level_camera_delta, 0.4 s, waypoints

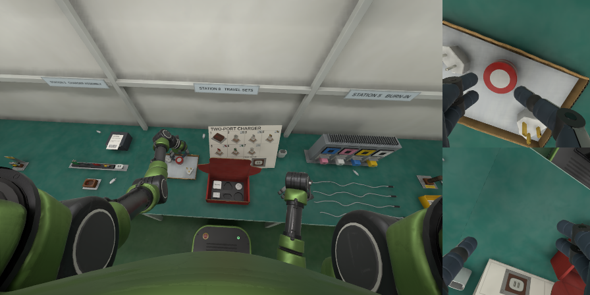R 348 830 242, 0 100 0, -85 0 -53, 94, tips 0 -56 145, 12 55 147, -12 55 147. L -251 944 487, -7 100 -1, 98 7 21, 41, tips 0 6 144, 12 -53 147, -12 -52 147. Base. Camera 1013, 0 86 50, 100 0 0

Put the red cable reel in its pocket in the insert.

R500500500500500500501t500499500i500500500m500501500 L500500500500500500513t500503501i500490500m500490500 B500500500
